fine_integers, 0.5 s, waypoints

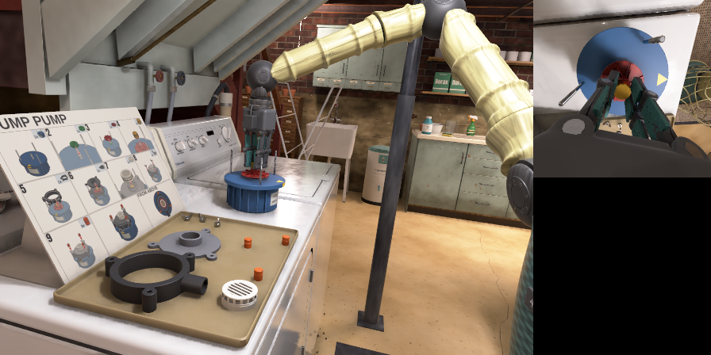R 658 -548 134, 1 0 -100, -85 52 -1, 22. Camera 539 472 342, 8 -97 -24, -99 -10 7
65782,-54758,13419,-15348,27306,-26,2212

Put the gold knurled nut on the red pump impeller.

65591,-54893,13475,-5669,30889,0,1045
